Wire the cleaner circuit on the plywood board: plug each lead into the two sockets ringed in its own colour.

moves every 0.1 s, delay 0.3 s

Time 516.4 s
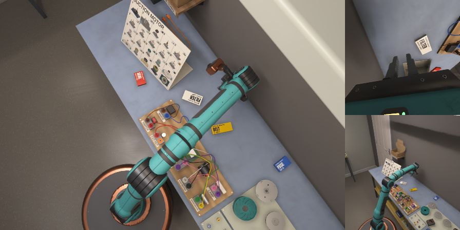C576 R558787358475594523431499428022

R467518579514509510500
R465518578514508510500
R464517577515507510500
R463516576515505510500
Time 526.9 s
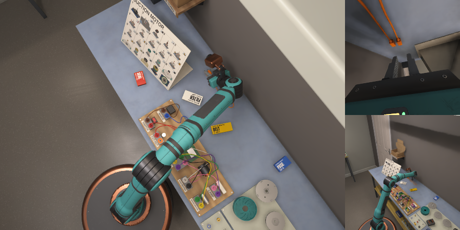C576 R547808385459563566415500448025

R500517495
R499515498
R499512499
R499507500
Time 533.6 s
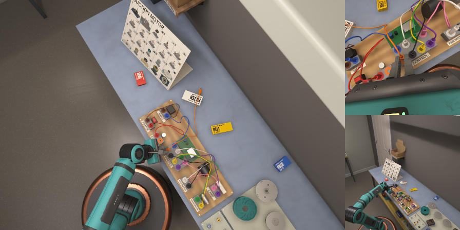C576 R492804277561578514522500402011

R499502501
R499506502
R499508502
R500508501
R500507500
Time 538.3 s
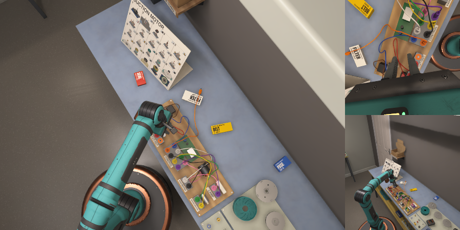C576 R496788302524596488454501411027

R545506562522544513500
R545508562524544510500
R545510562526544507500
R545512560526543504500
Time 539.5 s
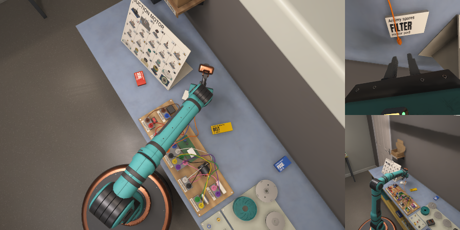C576 R536800358513587547404499527027

hold
hold
R499500499
R499504499502499500500
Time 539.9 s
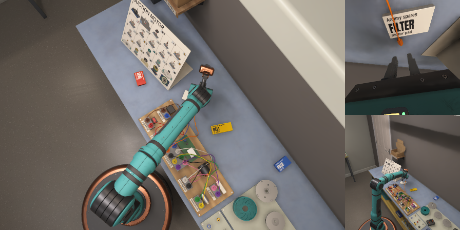C576 R537804359516586549405500530027

R499510499504499499500
R500516498506499498500
R500520498507499498500
R500522498506499498500
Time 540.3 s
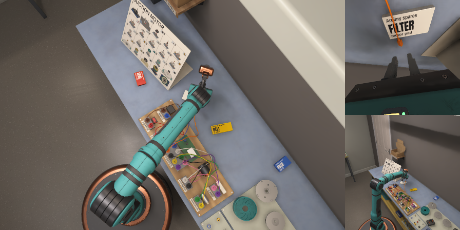C576 R537805359515585550405500530027

R500523498505499498500
R499520499
R499516499
R499510499
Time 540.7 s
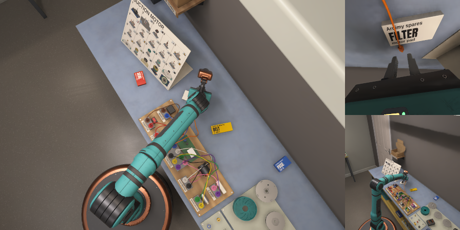C576 R537812359517581556404500529027

R499506499
hold
hold
R500499500500500500473
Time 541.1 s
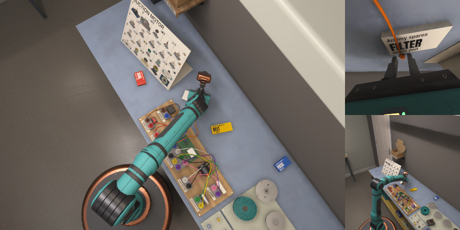C576 R537817359517580558404500528027

hold
hold
hold
hold
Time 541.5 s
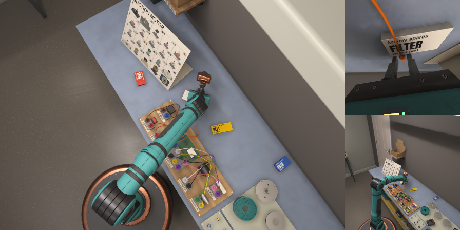C576 R537818359517580558404500528016

hold
R499491499
R499481498500499500500
R498464495498495501500
R498451491494489502500
R496441485489480502500
R494438478485472502500
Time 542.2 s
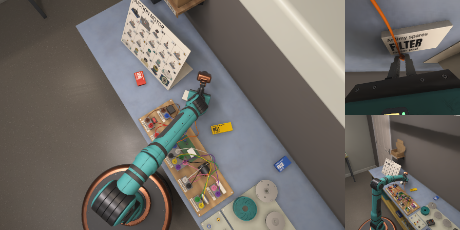C576 R537816359517580558404500528015

R491440472481465501500
R488443467478460499500
R483450464476457496500
R479457460476455493500
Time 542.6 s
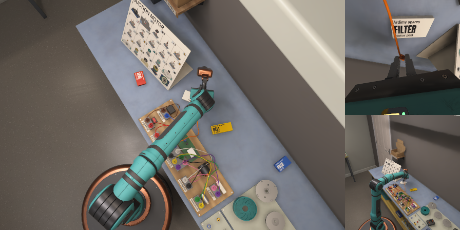C576 R536799355506586551400501510015

R473465457476454489500
R469472454478454486500
R464480452479454483500
R461485451482454482500
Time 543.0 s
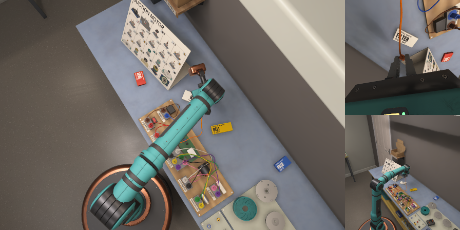C576 R531781343491596526407501462015

R458491451485455480500
R457495451488456479500
R456500452492457477500
R456503453495458477500
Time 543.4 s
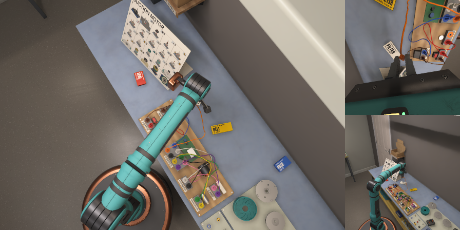C576 R521774328502600500440502420015

R456508454498460478500
R455512455500461479500
R455520457503463480500
R456528460505464482500
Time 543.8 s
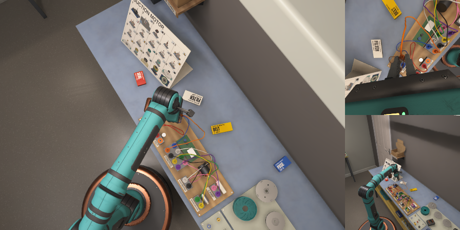C576 R506773312530595497487501401015

R462541466505470485500
R469551473505476489500
R479555483504484493500
R487552489503490496500
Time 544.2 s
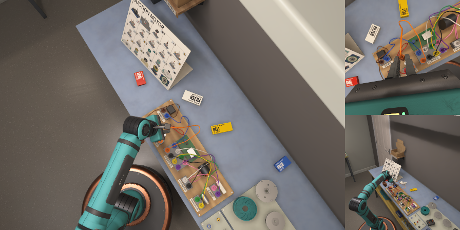C576 R491779297550585517531500405015

R494541495
R497530498
R499516499
hold
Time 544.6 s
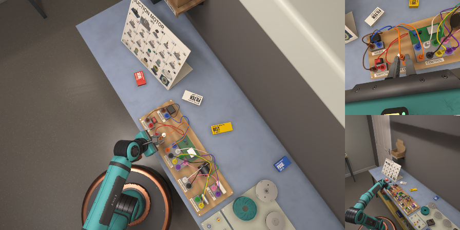C576 R483796290553578533553500415015

hold
hold
R499500501501500498500
R498502502502500496500
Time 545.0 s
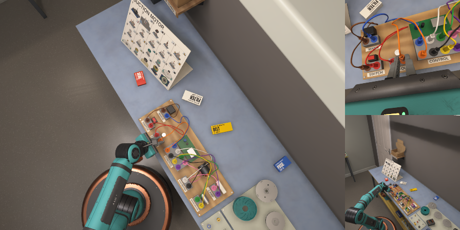C576 R483805289553578534554500416015

R498504501502500496500
R499506500
R500507499
R500507500
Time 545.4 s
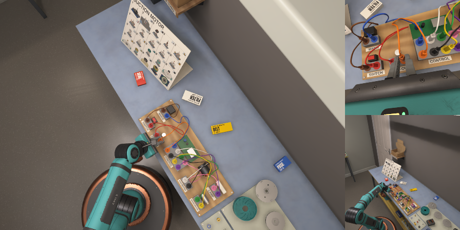C576 R482805290555576535554500416015

R500507500
R499506500
R499507500
R500508500
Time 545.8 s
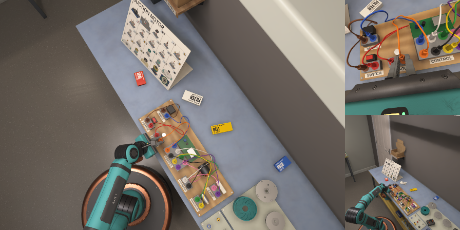C576 R482808290556575535554500416015

R500510500
R501512501
R501512501
hold
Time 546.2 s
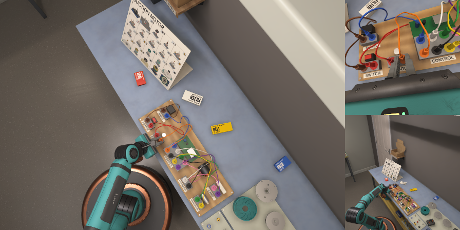C576 R482809290556574536554500416015

R501510501
hold
hold
hold
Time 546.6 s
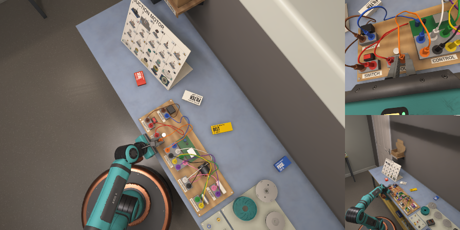C576 R482810290557574536554500416015

R500503500499500501500
R500499499500500500500
R500498499
R500497499
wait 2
R500499499
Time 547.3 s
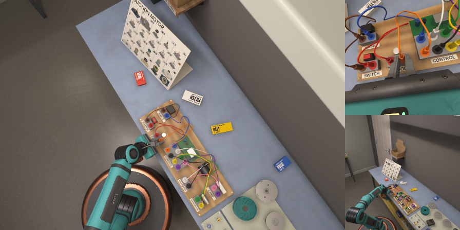C576 R482810290557574536554500416015

hold
hold
hold
R500499499500500500500
hold
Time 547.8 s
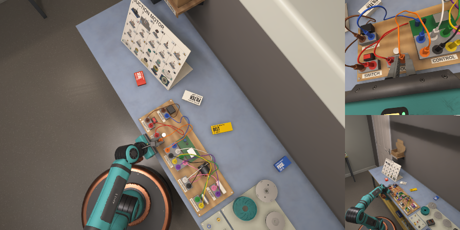C576 R482810290557574537554501416015

hold
hold
R500499499500500500510
R500499499500500500507
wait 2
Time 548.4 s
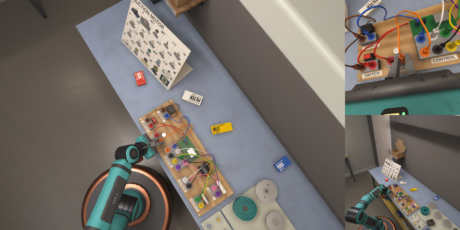C576 R482810290557574537554501416015

R498498500
R495492497500500499500
R490484494
R483471489
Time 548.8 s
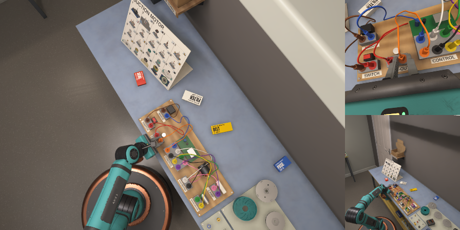C576 R482810289556574537554501416022

R477460485499500501500
R474448483498500503500
R475441484496500507500
R484438490493500512500
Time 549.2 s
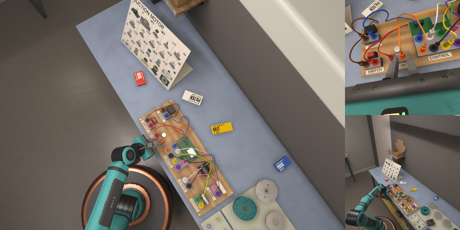C576 R479805287557573537554500416022

R494441497490500515500
R503447503489500516500
R506455505491500514500
R506466504494500510500
